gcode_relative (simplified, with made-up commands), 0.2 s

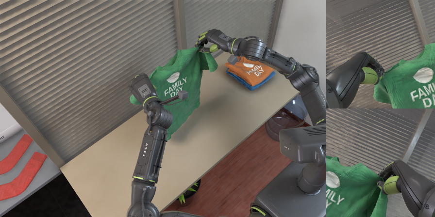R 625 -131 476, 62 34 -70, 75 1 67, 0, tips 16 47 121, 22 57 126, 3 55 124, -13 51 121, -27 52 109. L 629 130 477, 63 -35 -69, -74 0 -67, 0, tips 18 -50 121, 19 -59 126, 4 -52 124, -13 -50 122, -28 -52 109. Base. Camera -46 475 1290, 53 -31 -79, -62 -77 -12

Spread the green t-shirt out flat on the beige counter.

T1 G91 G1 X8.9 Y-0.2 Z0.1
T2 G91 G1 X9.3 Y1.0 Z1.8
